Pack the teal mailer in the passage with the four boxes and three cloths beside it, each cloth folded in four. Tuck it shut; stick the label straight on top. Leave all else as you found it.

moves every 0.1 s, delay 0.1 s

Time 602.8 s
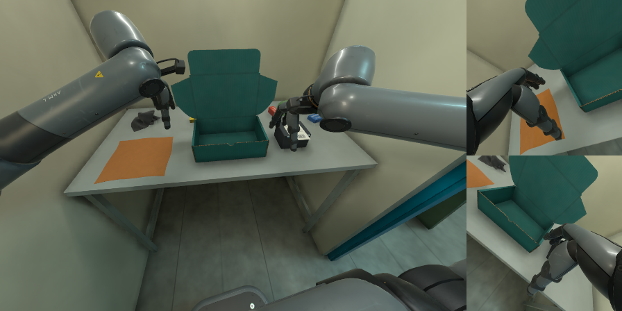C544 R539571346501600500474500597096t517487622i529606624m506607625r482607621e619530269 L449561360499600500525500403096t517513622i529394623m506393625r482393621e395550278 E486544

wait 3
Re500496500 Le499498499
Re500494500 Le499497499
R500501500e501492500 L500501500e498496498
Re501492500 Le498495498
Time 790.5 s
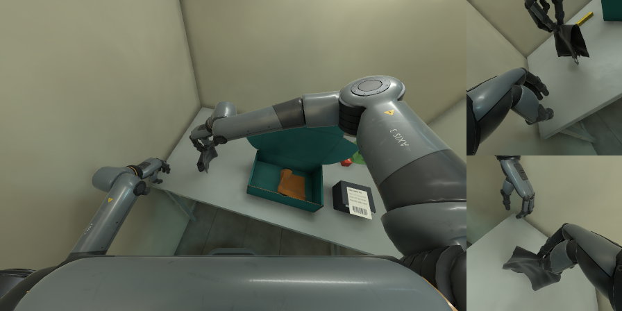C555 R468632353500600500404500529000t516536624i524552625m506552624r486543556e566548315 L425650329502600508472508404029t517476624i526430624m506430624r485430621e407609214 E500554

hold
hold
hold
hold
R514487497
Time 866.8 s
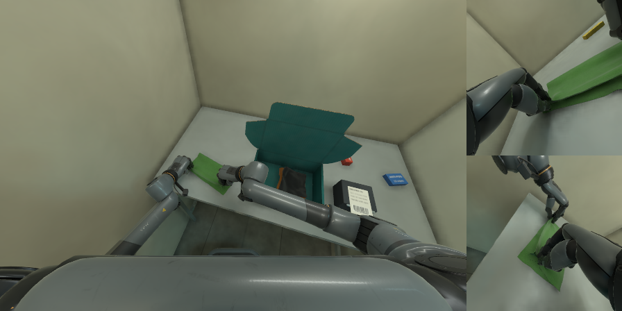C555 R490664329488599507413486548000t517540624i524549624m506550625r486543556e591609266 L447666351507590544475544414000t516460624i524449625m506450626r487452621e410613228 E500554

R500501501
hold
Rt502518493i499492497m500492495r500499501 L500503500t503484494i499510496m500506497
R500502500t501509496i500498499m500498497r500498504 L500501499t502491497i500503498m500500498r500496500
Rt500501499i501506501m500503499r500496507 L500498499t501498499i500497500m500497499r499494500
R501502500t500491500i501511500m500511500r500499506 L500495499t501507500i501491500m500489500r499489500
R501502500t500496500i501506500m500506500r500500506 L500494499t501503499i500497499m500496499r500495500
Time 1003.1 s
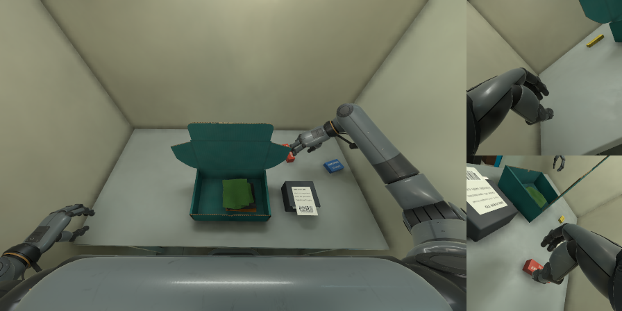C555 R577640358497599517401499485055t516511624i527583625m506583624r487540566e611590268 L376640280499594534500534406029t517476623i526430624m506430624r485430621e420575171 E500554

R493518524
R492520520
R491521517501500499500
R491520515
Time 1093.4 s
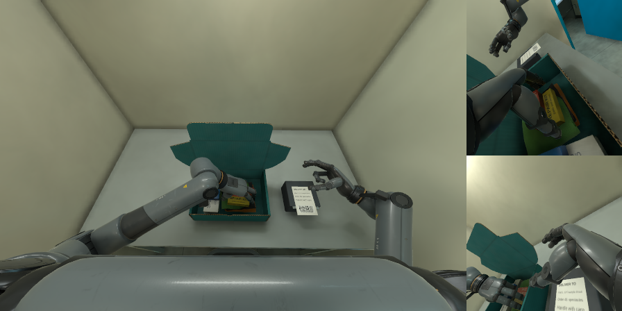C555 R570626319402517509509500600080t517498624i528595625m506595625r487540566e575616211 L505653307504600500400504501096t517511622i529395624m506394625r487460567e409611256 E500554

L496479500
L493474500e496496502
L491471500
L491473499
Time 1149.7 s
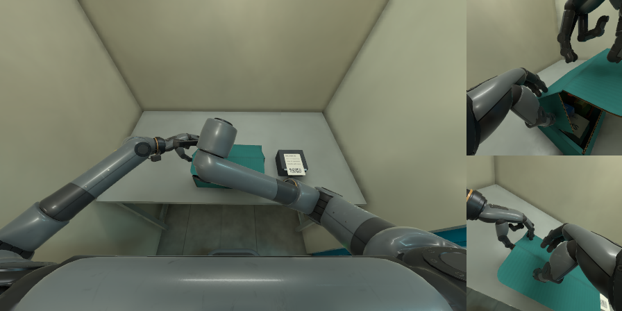C555 R478610332484599497503504600049t517514623i527579624m506580624r487540567e564607284 L462632348553585497449529419050t517487624i527420625m506420624r487460567e385590250 E500554

R483510501e496487515
R492512500500500500500e501495506
R496511500
Lm500503500
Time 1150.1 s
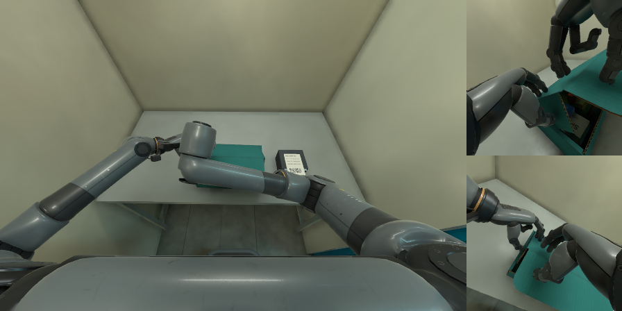C555 R472615332486599495505505600049t517514623i527579624m506580624r487540567e559602291 L462633348553585497449529419050t517487624i527420625m506420624r487460567e385589250 E500554

R499502500
hold
hold
Lm500503500
hold
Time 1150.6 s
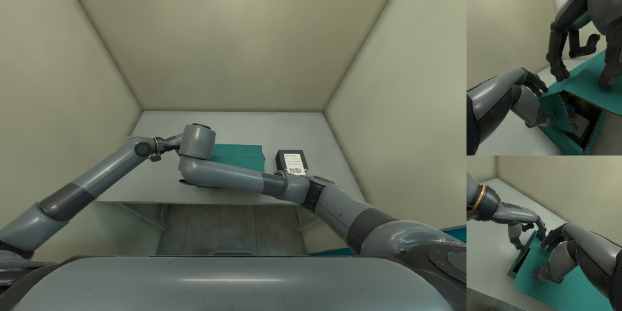C555 R471616332486599495505505600049t517514623i527579624m506580624r487540567e559602291 L462632348553585497449529419050t517487624i527420625m506420624r487460567e385589250 E500554

R500502498501500500500
R500507497503500500500
R500509496504500500500
R500508496505500500500
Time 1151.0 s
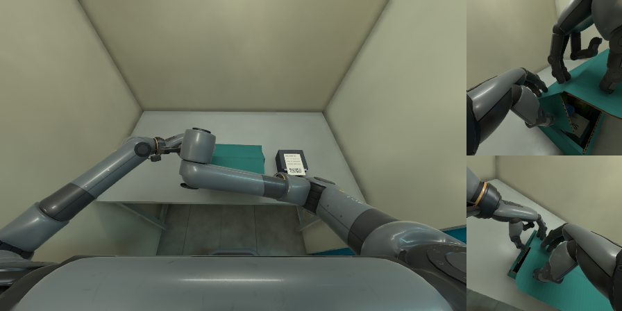C555 R471618332486599498505502600050t517513623i527579624m506580624r487540567e560603290 L462633348553585497449529419050t517487624i527420625m506421625r487460567e385589250 E500554

R500505497505500500500t500501500 L497499504
L492497512m500499500
L489499518498501499500m500498500
L490502521493503496500m500497500
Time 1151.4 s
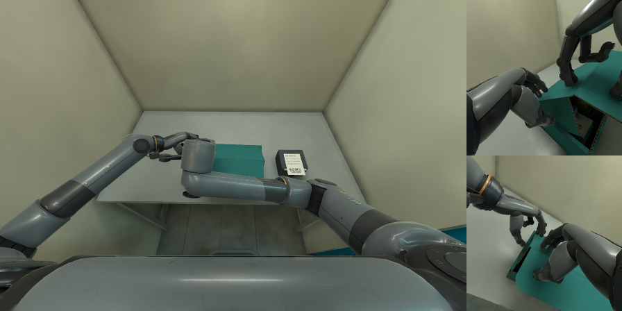C555 R471619331486599503505497600049t517514623i527579624m506580624r487540567e561604289 L460632351553585496449528419049t517487624i527420625m506422624r487460567e386590252 E500554

L492505522491505494500
Rt500501500m500499500 L494506522490505494500m500499500
R500501500 L496508521490505494500
L496510521490505494500
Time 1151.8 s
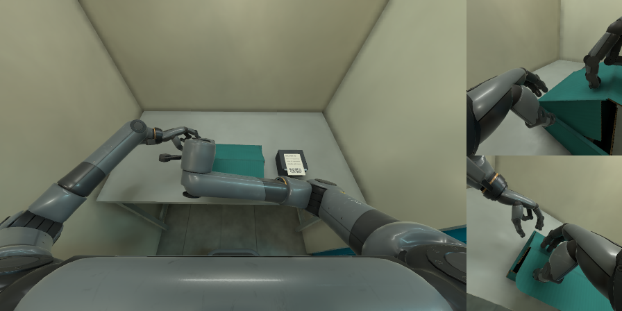C555 R471619331486599503505497600050t517513623i527579624m506580624r487540567e561604289 L457635359559578481446521419050t517487624i527420625m506420624r487460567e391592262 E500554

Rt500502501 L498512521491504494500
Rm500499501 L500514520492503495500
L502516519493503496500
L502518519494503497500
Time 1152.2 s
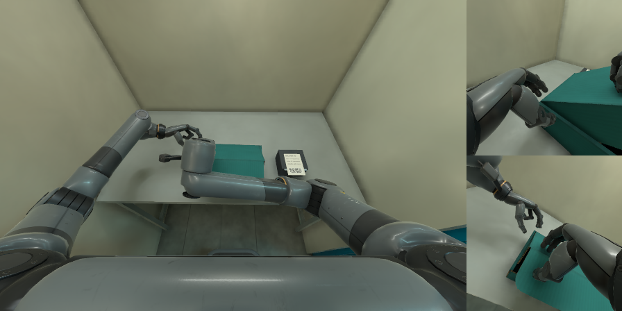C555 R471619331486599503505497600049t517514624i527579624m506580625r487540567e561604289 L456640367564569467442516420050t517487624i527420625m506420624r487460567e401594277 E500554

Rm500499500 L502518518494503497500
L502517516494502497500
Rt500501499 L503515510494501498500
L503513503496499500500
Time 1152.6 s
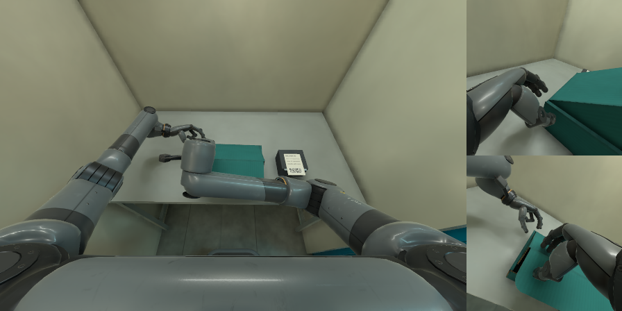C555 R471619331486599503505497600048t517514624i527579624m506579625r487540567e561604289 L458647374567562458440512421050t517487624i527420625m506420624r487460567e416590292 E500554

Rt500501499 L502511498497497502500
L501510495497497503500
L501509494497497503500
Rt500499500m500500499 L502508494497497502500
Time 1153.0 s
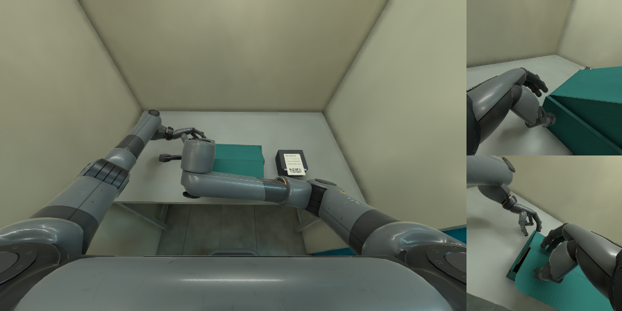C555 R471620331486599503505497600047t517515623i527579624m506579625r487540567e561604289 L459651373566561457442506419050t517487624i527420625m506420624r487460567e419590295 E500554

L502506494497498502500
L501503497
Rt500499500 L500500500500499500500
Rt500499500
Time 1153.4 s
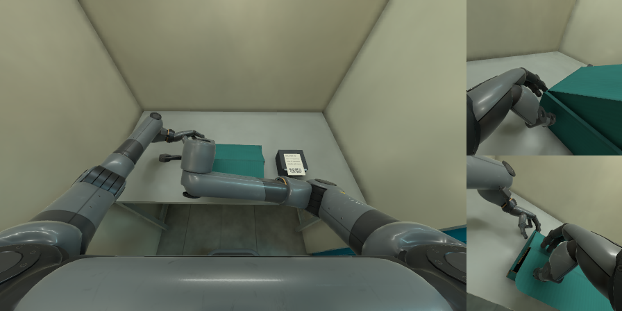C555 R471620331486599503505498600048t517515623i527579624m506579624r487540567e561604289 L459653371566562457444502417050t517487624i527420625m506420624r487460567e416593291 E500554

hold
R500500500503500500500
R500502499507500499500
R500503499511500499500
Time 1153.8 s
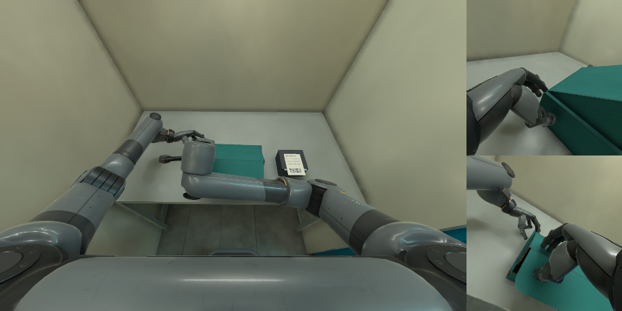C555 R471620331486599506505495600049t517514623i527579624m506579624r487540567e562604289 L459653371567561458444503417050t517487624i527420625m506420624r487460567e416593291 E500554

R500505499513500499500
R500506500514500499500
R500507501514500499500t500500501
R500507502513500499500e506497502
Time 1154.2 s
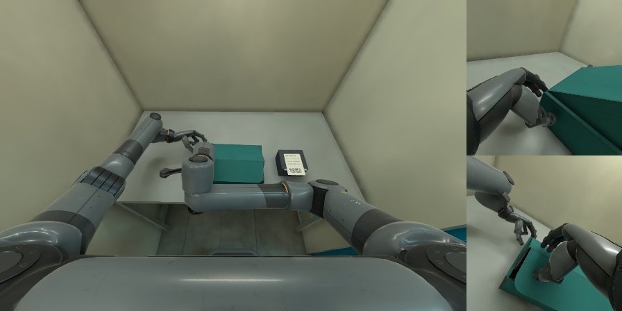C555 R471621331487596524505476597050t517513623i527579624m506579624r487540567e564604289 L459653371567561458444503417050t517487624i527420625m506420624r487460567e416593291 E500554

R500508504511500500500e505497503
R501508506509500500500t500504500
R501507506507500499500
R501506507505500499500t500505499
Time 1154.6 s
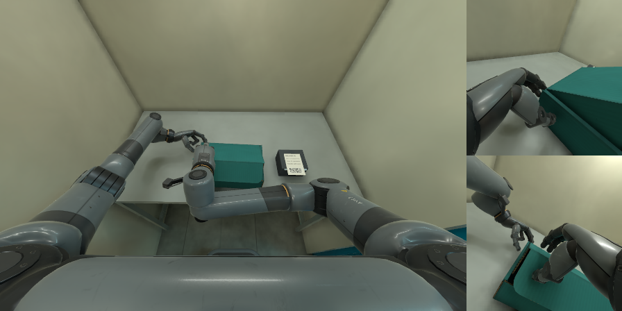C555 R471624333488591538505462592052t517510624i527579624m506579624r487540567e566603290 L459653371567561458444503417051t517487624i527419625m506420624r487460567e416593291 E500554

R501506508t500506499
R501506509500500500500
R501506510499500500500t500507500
R502505508499500500500t500508500 Li500504500
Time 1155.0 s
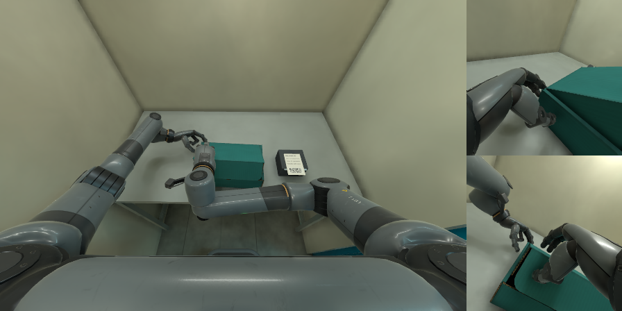C555 R471625335488591540504460592052t517511623i527579624m506579624r487540567e566603290 L459653371567561458445503417052t517487624i527418625m506420624r487460567e416593291 E500554

hold
R501502503t500508500
Rt500508500 Li499506500
Rt500508500
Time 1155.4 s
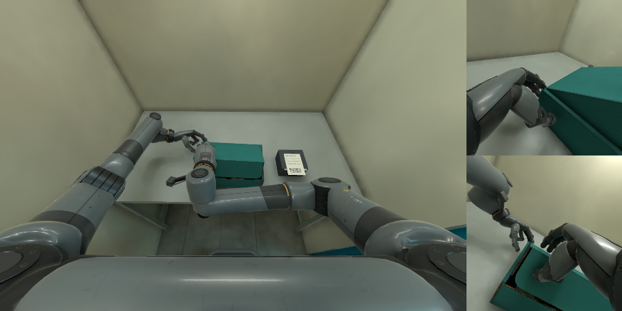C555 R471626336488591539504461592051t517512624i527579624m506579624r487540567e566602290 L459653372567561458445503417052t517487624i527417625m506420624r487460567e416593291 E500554

Rt500509500 Li499507500
hold
Li499507499
Li499508499
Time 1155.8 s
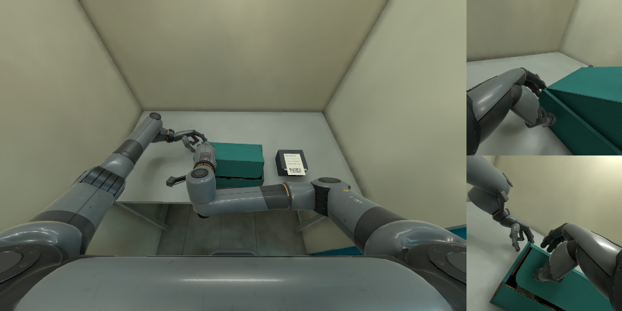C555 R471626336488591539504461592049t517514624i527579624m506579624r487540567e566602290 L459653372567561458445503417051t517487624i527418625m506420624r487460567e416593291 E500554

hold
hold
R501501503500501500500 Li499508499
R501503505497501500500t500507499
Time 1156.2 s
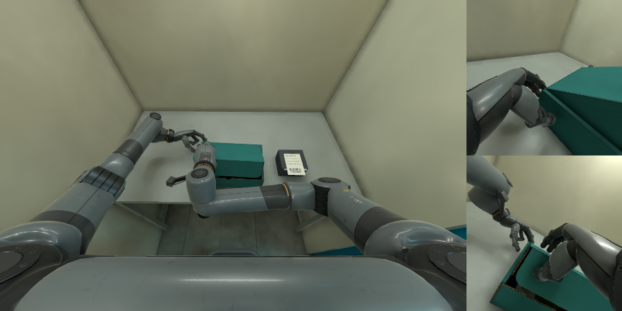C555 R471626336488591539504461592049t517514624i527579624m506579624r487540567e566602290 L459653372567561458445503417051t517487624i527418625m506420624r487460567e416593291 E500554

R501506507494501500500 Li499509499
R501507507494501500500
R501507507495501500500
R501508506 Li499509500
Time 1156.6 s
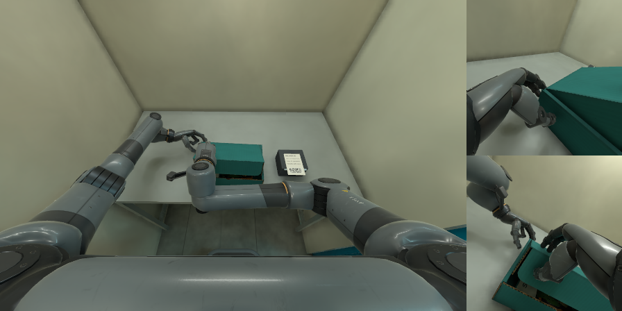C555 R471628338488594532505469595048t517515623i527579624m506579624r487540567e566603290 L459653372567561458445503417051t517487624i527419624m506420624r487460567e416593291 E500554

R501507505
R501505503m500500501 Li499510500
Rt501506500 L500501498
Li499510499
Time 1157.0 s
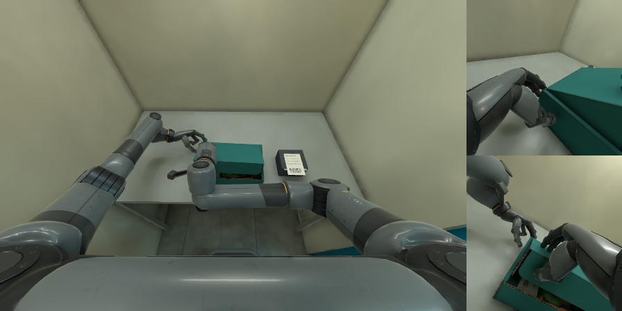C555 R471629338488594530505470595048t516515623i527579624m506580624r487540567e565603289 L459653372567561458445503417051t517487624i527419625m506420624r487460567e416593291 E500554

hold
R501503502501500500500m500499500
R501505500503500500500
R500508498505500500500
R500511496507501499500e501500499
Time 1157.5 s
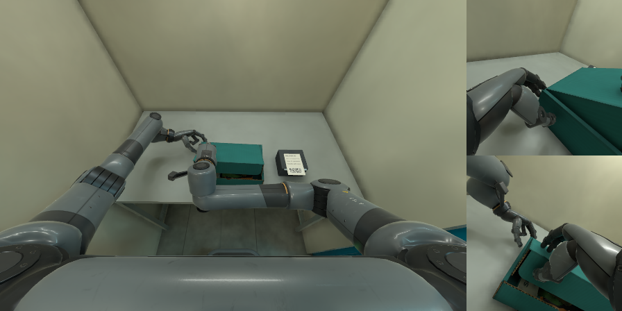C555 R471630338487594532505469595049t517514624i527579624m506580625r487540567e566603289 L459653372567561458445503416050t517487624i527420625m506420624r487460567e416593291 E500554

R500512495509501499500
R500512495509500499500
R500512494508500499500m500498499
R500511495506500499500t501505500
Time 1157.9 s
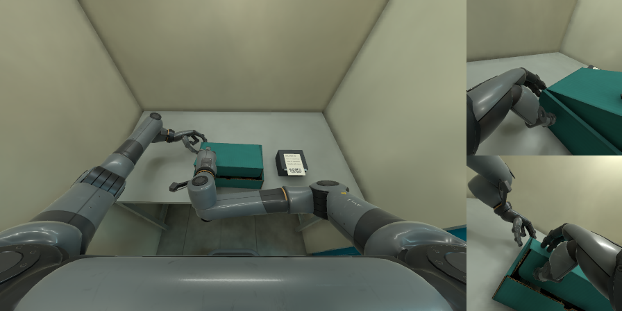C555 R471634336488590542505458591048t517515624i527579624m506581625r487540567e566604288 L459653372567561458445503417050t517487624i527421625m506420624r487460567e416593291 E500554

R500510496505500500500 Li499508499
R500507498m500497499
Rt500504499 Li499506499
Rm500496499
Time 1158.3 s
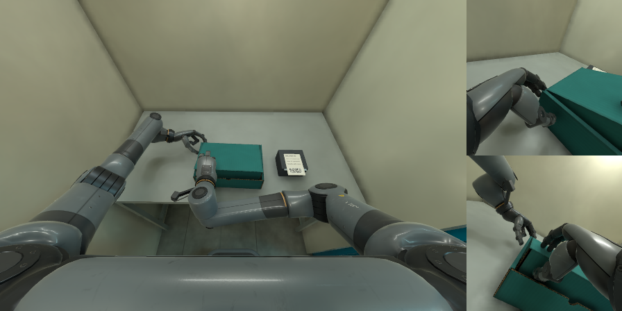C555 R471637334488587548505452587049t517515624i527579624m506582625r487540567e566605287 L459653372567561458445503417049t517487624i526422625m506420624r487460567e416593291 E500554

Rm500496500 Li500505499
Rt501505500m500495500 Li500504499
hold
Rm500495500 Li500504500
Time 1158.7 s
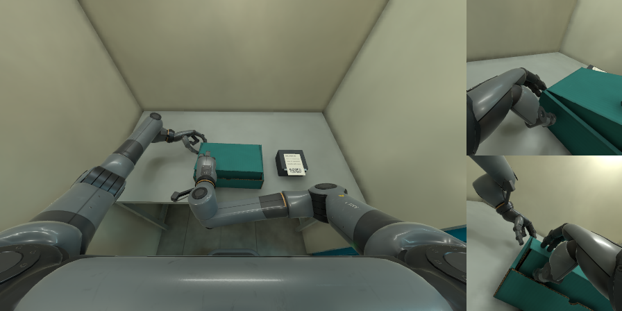C555 R471637334488587549505452587050t517514623i527579624m506581624r487540567e566605287 L459653371567561458445503417049t517487624i526422624m506420624r487460567e416593291 E500554

Li500503500
R500500500498500500500m500495499
R500498496493500500500m500494499
R500497494487500501500 Li500503500
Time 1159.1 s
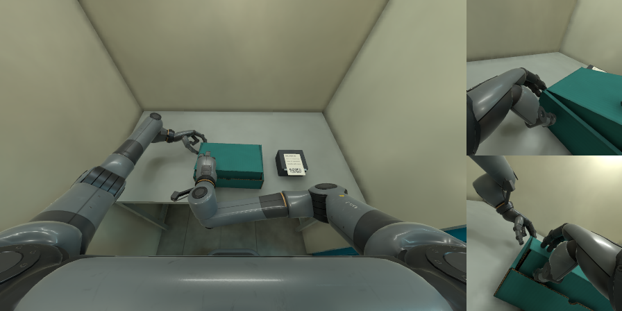C555 R471637333488588547505454588051t517513624i527579624m506581625r487540567e566605287 L459653371567561458445503417049t517487624i526422624m506420624r487460567e416593291 E500554

R500497496484501501500 Li500502500
R500499498485501501500m500493499e499500501
R500503498487500501500 Li500499500
R500507498490500501500m500495499 Li500498500
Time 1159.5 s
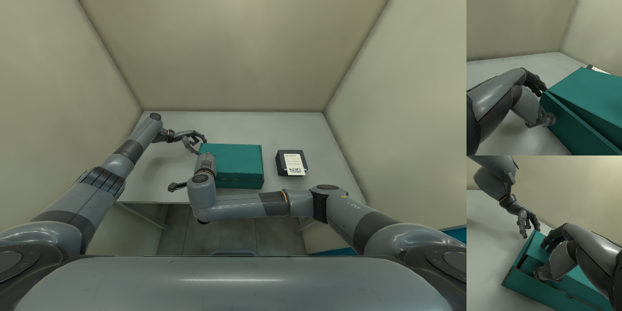C555 R471636331487595527506473596045t518518623i527579624m506579624r487540567e566606286 L459653371567561458444503417049t517487624i526424624m506420624r487460567e416593291 E500554

R500509498493500500500t499499500 Li500497500
R499510497495500500500t499497500
R499511497497500501500t499496500m500498500
R500511498498500501500
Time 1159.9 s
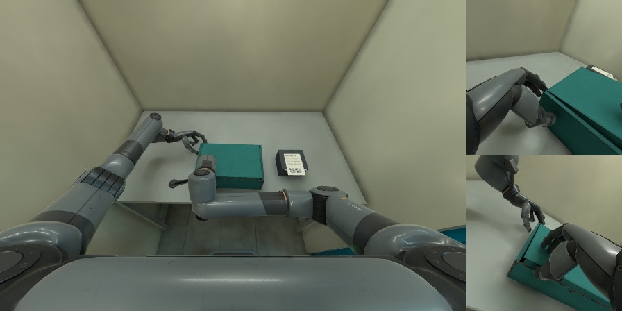C555 R471640330487598518506483598044t517517623i527579624m506576624r487540567e565607285 L459653371567561458444503417050t517487624i526421624m506420624r487460567e416593291 E500554

R501510499t500498500m500500501
R500509500
R500507500m500501500
R500505500m500502500
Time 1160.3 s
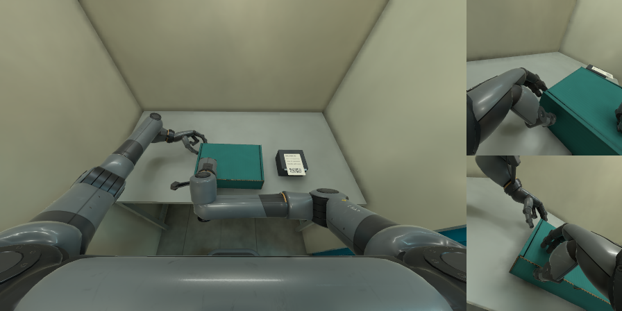C555 R471644330487598517506484599047t517515623i527579624m506576624r487540567e566607284 L459653371567561458444503417050t517487624i527421624m506420624r487460567e416593291 E500554

Rm500503500
Rm500503501
hold
Rm500503502
R501499500m500504502
R502494500
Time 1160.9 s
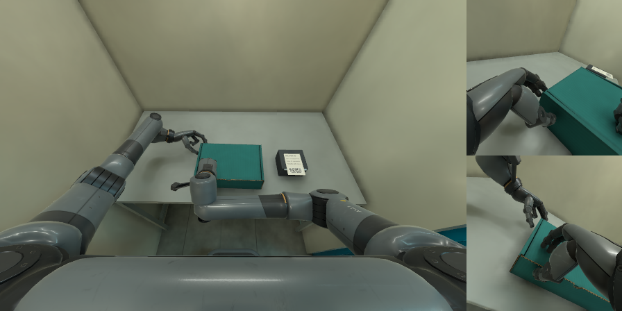C555 R471645330487598517506484598047t517514623i527579624m506577624r487540567e566608284 L459653371567561458444503417050t517487624i527421624m506420624r487460567e416593291 E500554

R504489500m500504501
R507485499m500501500e507496504
R514485498501500499500t500501500i500499500m500498499e513495502
R523487496505500499500m500497499e521496498
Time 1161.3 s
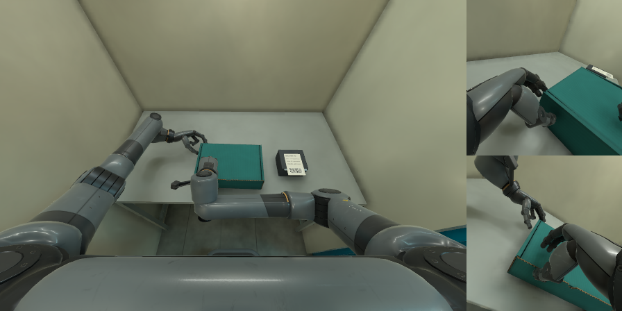C555 R473641329486598517506484599049t517514623i527579624m506581625r487540567e568607284 L460653371567561457444503417050t517487624i527421624m506420624r487460567e416593290 E500554

R531490494509500499500m500499499e529496494
R537492494510500498500t500508499i500497500m500496499r500500499e535494491
R541492494510501498500t500502500m500497500r500501500e538491489
R541492494510501498500t500508500i500496500m500496500r500500499e539489488
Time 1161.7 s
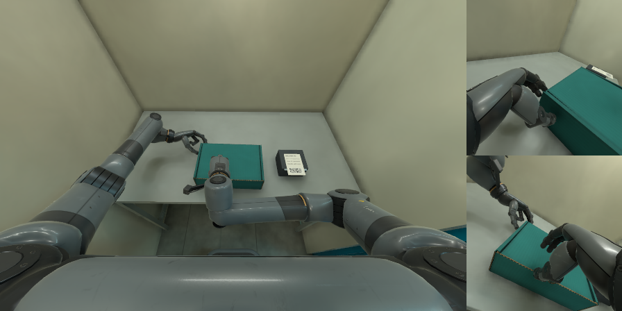C555 R485636327488596527505473596045t517516623i526578624m506579624r487540567e579605282 L459653371567561457444503417050t517487624i527421624m506420624r487460567e416593291 E500554

R541493494510500498500t500499500i500499500m500500501r500500501e539487486
R541494494510500498500t500503500i500498500m500498500r500499500e539485484
R541497494511501498500t500497500i500500501m500499500r500500501e537483482
R541501494513501498500i500500501m500499500e534482481
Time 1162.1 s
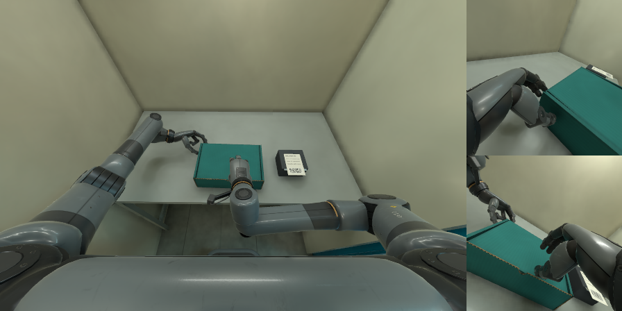C555 R503632325491591541505459591039t517520623i526575624m506576625r487540567e597599276 L459653371567561457444503417050t517487624i527421624m506420624r487460567e416593291 E500554

R541504493514501498500i500501500e531481480
R540506493514501498500i500500499e528481480
R540508493514501497500e524481481
R540509493515501497500e520482482
